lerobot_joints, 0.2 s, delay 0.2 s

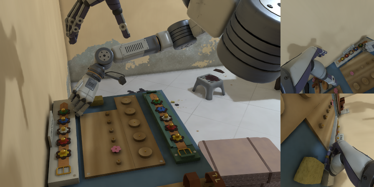R joints 47 32 -48 56 95 -43 -105, 722 -231 -6, 60 -1 -80, 8 100 5, 1, tips 17 34 106, 19 57 108, 6 43 68, -10 40 61, -21 39 55. L joints 94 19 -69 89 59 -97 63, 611 28 355, 0 0 -100, -100 0 0, 96, tips 15 12 123, 21 -106 124, 4 -106 125, -13 -107 122, -28 -104 102. Torso joints 706. Base. Camera 608 659 546, -12 -87 -48, -99 14 -1
{"right_j1.pos": 47.5, "right_j2.pos": 32.1, "right_j3.pos": -48.4, "right_j4.pos": 56.2, "right_j5.pos": 94.5, "right_j6.pos": -42.9, "right_j7.pos": -104.8, "right_grip.pos": 1, "right_thumb_x.pos": 17.1, "right_thumb_y.pos": 34.1, "right_thumb_z.pos": 106.0, "right_index_x.pos": 18.9, "right_index_y.pos": 57.1, "right_index_z.pos": 107.9, "right_middle_x.pos": 6.4, "right_middle_y.pos": 43.2, "right_middle_z.pos": 68.5, "right_ring_x.pos": -9.8, "right_ring_y.pos": 40.5, "right_ring_z.pos": 60.7, "right_little_x.pos": -21.2, "right_little_y.pos": 39.3, "right_little_z.pos": 54.8, "left_j1.pos": 94.0, "left_j2.pos": 19.0, "left_j3.pos": -69.2, "left_j4.pos": 89.5, "left_j5.pos": 58.6, "left_j6.pos": -97.4, "left_j7.pos": 62.6, "left_grip.pos": 100, "left_thumb_x.pos": 15.1, "left_thumb_y.pos": 12.0, "left_thumb_z.pos": 123.1, "left_index_x.pos": 21.1, "left_index_y.pos": -105.7, "left_index_z.pos": 124.2, "left_middle_x.pos": 4.0, "left_middle_y.pos": -106.2, "left_middle_z.pos": 125.3, "left_ring_x.pos": -12.5, "left_ring_y.pos": -106.9, "left_ring_z.pos": 121.6, "left_little_x.pos": -28.1, "left_little_y.pos": -104.4, "left_little_z.pos": 102.2, "t1.pos": 706.1, "forward.pos": 0.0, "left.pos": 0.0, "turn_left.pos": 0.0}

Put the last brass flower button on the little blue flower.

{"right_j1.pos": 48.8, "right_j2.pos": 33.7, "right_j3.pos": -50.5, "right_j4.pos": 58.1, "right_j5.pos": 95.6, "right_j6.pos": -42.6, "right_j7.pos": -101.9, "right_grip.pos": 0, "right_thumb_x.pos": 17.5, "right_thumb_y.pos": 37.5, "right_thumb_z.pos": 104.4, "right_index_x.pos": 19.5, "right_index_y.pos": 53.5, "right_index_z.pos": 106.3, "right_middle_x.pos": 6.4, "right_middle_y.pos": 43.2, "right_middle_z.pos": 65.0, "right_ring_x.pos": -9.9, "right_ring_y.pos": 41.1, "right_ring_z.pos": 58.5, "right_little_x.pos": -21.1, "right_little_y.pos": 40.1, "right_little_z.pos": 53.1, "left_j1.pos": 94.1, "left_j2.pos": 18.9, "left_j3.pos": -69.1, "left_j4.pos": 89.4, "left_j5.pos": 58.7, "left_j6.pos": -97.4, "left_j7.pos": 62.6, "left_grip.pos": 100, "left_thumb_x.pos": 15.1, "left_thumb_y.pos": 12.0, "left_thumb_z.pos": 123.1, "left_index_x.pos": 21.1, "left_index_y.pos": -105.7, "left_index_z.pos": 124.2, "left_middle_x.pos": 4.0, "left_middle_y.pos": -106.2, "left_middle_z.pos": 125.3, "left_ring_x.pos": -12.5, "left_ring_y.pos": -106.9, "left_ring_z.pos": 121.6, "left_little_x.pos": -28.1, "left_little_y.pos": -104.4, "left_little_z.pos": 102.2, "t1.pos": 704.9, "forward.pos": 0.1, "left.pos": 0.0, "turn_left.pos": 0.0}
